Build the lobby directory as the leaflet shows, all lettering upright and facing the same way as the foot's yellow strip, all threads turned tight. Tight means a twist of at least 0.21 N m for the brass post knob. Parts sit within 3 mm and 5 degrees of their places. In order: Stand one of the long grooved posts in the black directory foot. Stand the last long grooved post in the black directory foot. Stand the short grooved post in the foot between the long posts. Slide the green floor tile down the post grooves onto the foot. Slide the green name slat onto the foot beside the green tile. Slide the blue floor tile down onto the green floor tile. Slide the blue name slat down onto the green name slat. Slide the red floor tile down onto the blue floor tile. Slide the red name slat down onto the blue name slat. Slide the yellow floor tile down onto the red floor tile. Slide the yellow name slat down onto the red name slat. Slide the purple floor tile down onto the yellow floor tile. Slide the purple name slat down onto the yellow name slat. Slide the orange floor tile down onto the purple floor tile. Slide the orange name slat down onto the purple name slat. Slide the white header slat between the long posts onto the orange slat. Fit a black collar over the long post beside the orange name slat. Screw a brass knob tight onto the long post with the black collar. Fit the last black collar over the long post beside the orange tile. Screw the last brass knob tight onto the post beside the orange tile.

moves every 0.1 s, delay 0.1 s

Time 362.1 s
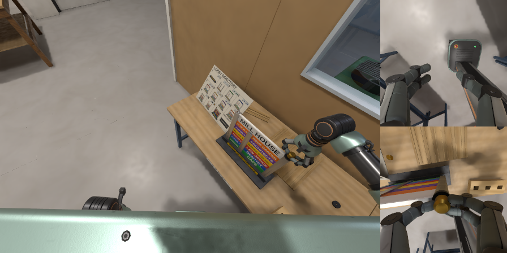C556 R608653313500600500546500411019t500478630i512515630m488513630e624596236 L437675260497600500600503494049t500534646i512468646m488468646e433605181

R499500500501500500500
hold
hold
Rt500508495i500495498m500497499
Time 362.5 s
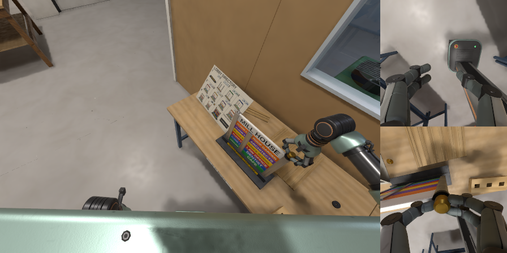C556 R608653313500600500543500410019t500478630i512515630m488513630e625595236 L437675260497600500600503494049t500534646i512468646m488468646e433605181

hold
Rt500505497i500497499m500498499
R499498500t500501500i500499500m500499500
R499497500500489500500t500498500i500501500m500501500
R500498500500467500500t500497500i500502500m500503500
R500498500500451500500t500496500i500504500m500504500
R500498500500445500500t500497500
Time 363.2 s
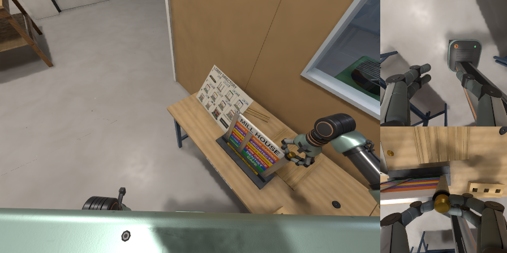C556 R608653313500600500563500422022t500476630i512517630m488514631e625595236 L437675259497600500600503494049t500534646i512468646m488468646e433605181

R500499501500445500500
R500499501500445500500t500502499i500502500m500505499
R499499501500445500500t500503499m500504499
R499499501500445500500m500504500
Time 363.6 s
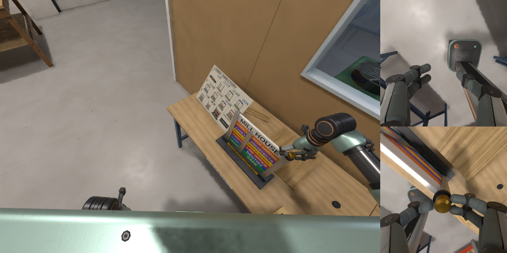C556 R609652314500600500599500484028t500473630i512520630m488517631e625596236 L437675260497600500600503494049t500534646i512468646m488468646e433605181

R499499501500445500500t500502500i500501501
R499499500500444500500t500502500
R499499500500444500500
R498500500500445500500t500501500
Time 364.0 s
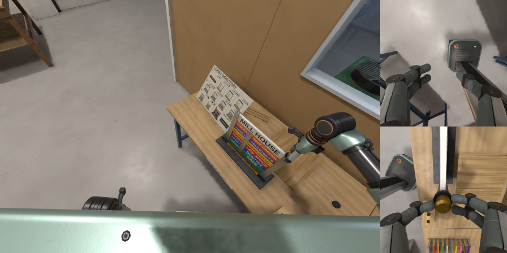C556 R609652314500600500578500563028t500476630i512521630m488521630e624596236 L437675260497600500600503494049t500534646i512468646m488468646e433605181

R498500500500445500500
R499499500500445500500
R499499499500444500500
R499499499500444500500
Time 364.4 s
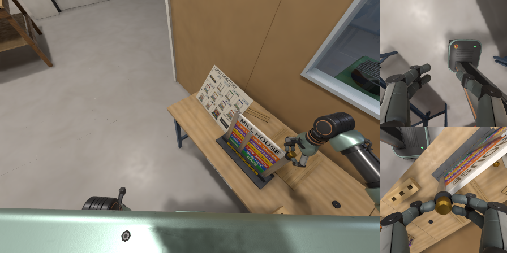C556 R608652314500600500495500600027t500477630i512521631m488521630e624597237 L437675260497600500600503494049t500534646i512468646m488468646e433605181

R498499499500445500500
R498499499500445500500
R499499499500444500500
R499499500500445500500
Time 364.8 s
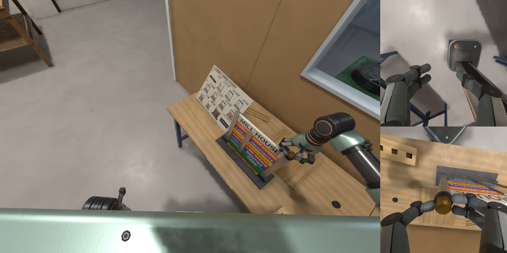C556 R608652314500600500422500563027t500477630i512521631m488522630e624597236 L437675260497600500600503494049t500534646i512468646m488468646e433605181

R499499500500444500500
R499499500500445500500
R500499499500445500500
R500499499500444500500
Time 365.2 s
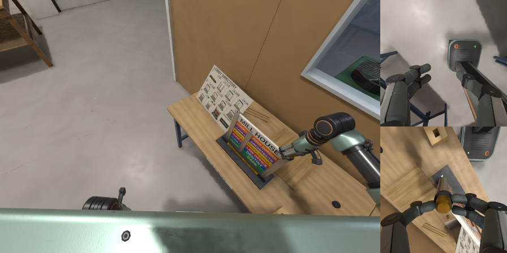C556 R608652314500600500401500484027t500477630i512521631m488522630e624597236 L437675260497600500600503494049t500534646i512468646m488468646e433605181

R499499499500445499500
R499499500500445499500
R499499500500444500500t500505500i500495500m500495500
R499499500500444500500
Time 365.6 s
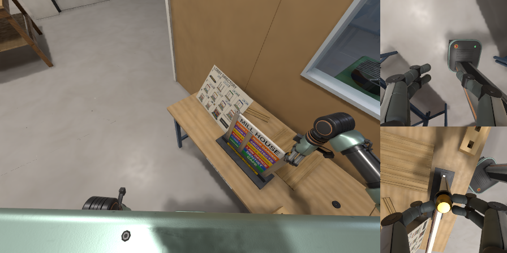C556 R608652314500600500437500422027t500477630i512521631m488522630e623597237 L437675260497600500600503494049t500534646i512468646m488468646e433605181

R499499500500466500500i500495500m500495500
R499499500500510500500t500499499i500499499m500500499
R499499499500543500500t500501498i500498498m500499499
R499499499500554500500t500504497i500496497m500497498
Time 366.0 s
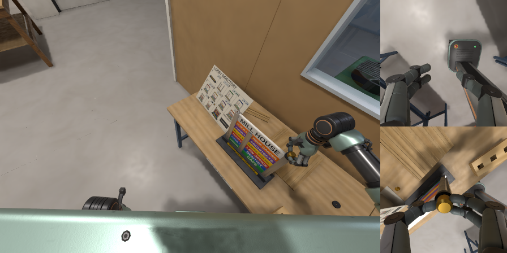C556 R608652314500600500484500401021t500480630i512518631m488518631e623597237 L437675260497600500600503494049t500534646i512468646m488468646e433605181

R500499499500555500500t500506497i500495498m500495498
R500499499500554500500
R499499499500556500500t500506497i500495498m500495498
R499499499500555500500
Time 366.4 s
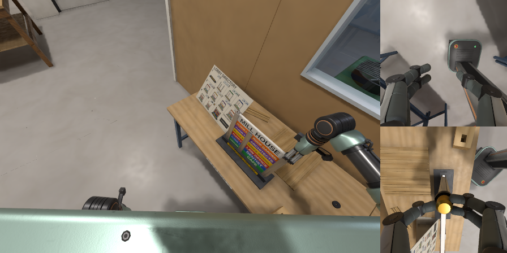C556 R608653314500600500416500445020t500480629i512518630m488518630e624596236 L437675260497600500600503494049t500534646i512468646m488468646e433605181

R499499499500555499500t500506498i500495498
R499499499500555499500
R499499499500555500500
R499499499500555500500
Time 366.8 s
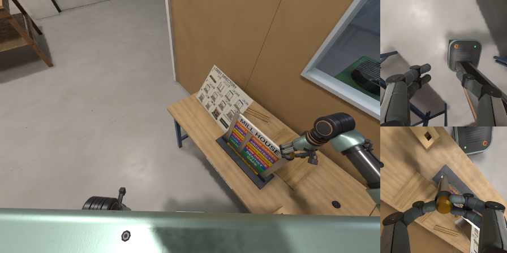C556 R608653314500600500403500525020t500481629i512518630m488518630e624597236 L437675260497600500600503494049t500534646i512468646m488468646e433605181

R499499499500556500500
R499499499500555500500
R499499499500555500500
R498499499500555500500
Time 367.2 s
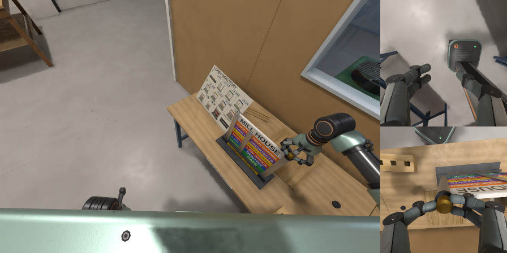C556 R608653314500600500454500589020t500481629i512518630m488518630e624596236 L437675260497600500600503494049t500534646i512468646m488468646e433605181

R498499500500554500500
R499499500500555500500
R499499500500554500500
R498499499500556500500
